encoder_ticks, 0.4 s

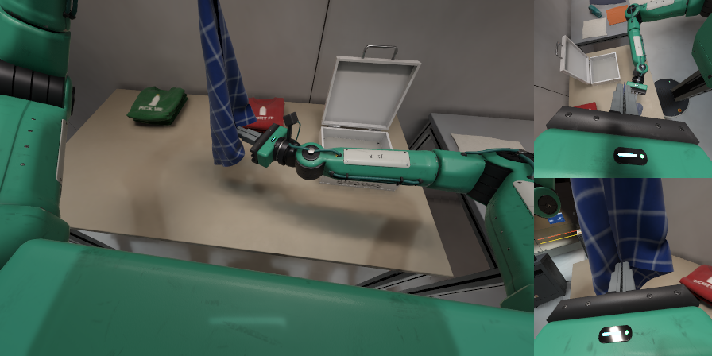R joints 72 27 -96 113 -31 -22 -79, 539 142 1075, 41 91 -4, 91 -41 1, 2. L joints 87 36 -36 90 -64 102 -43, 557 158 1400, -5 -73 -68, -94 27 -23, 2. Torso joints 691. Base. Head 8 55. Camera 128 11 1471, 56 8 -82, 14 -99 0
2868,2355,953,3331,1700,1795,1154,2,3041,2452,1640,3069,1325,3208,1560,2,691,0,0,2048,2138,2674

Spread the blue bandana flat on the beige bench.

2853,2441,999,3334,1667,1973,1182,0,3006,2506,1659,3091,1344,3213,1563,5,691,0,0,2048,2138,2673
